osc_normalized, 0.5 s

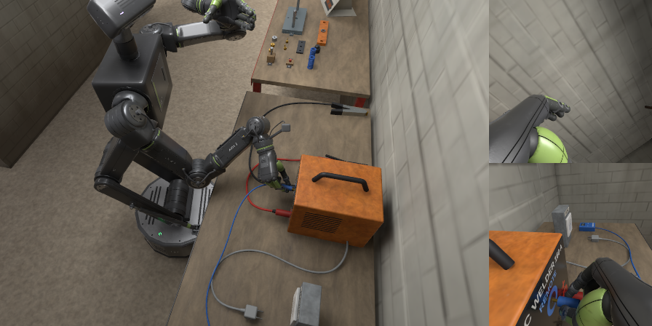R 547 -327 984, 61 -20 -76, -31 -95 1, 2, tips 15 35 124, 15 60 126, 6 45 62, -10 43 56, -22 42 51. L 363 -98 1441, 8 -99 9, -99 -9 -7, 96, tips 15 12 123, 21 -106 124, 4 -106 125, -13 -107 122, -28 -104 102. Camera 421 -876 1848, -2 60 -80, 100 2 -1

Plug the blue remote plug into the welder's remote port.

[0.047, 0.002, 0.000, 0.070, -0.069, -0.080, 0.99, 0.016, 0.090, -0.054, 0.021, -0.096, -0.057, 0.000, 0.000, 0.000, 0.000, 0.000, 0.000, 0.000, 0.000, 0.000, 0.002, -0.002, -0.001, 0.000, 0.000, 0.000, -1.00, 0.000, 0.000, 0.000, 0.000, 0.000, 0.000, 0.000, 0.000, 0.000, 0.000, 0.000, 0.000, 0.000, 0.000, 0.000]
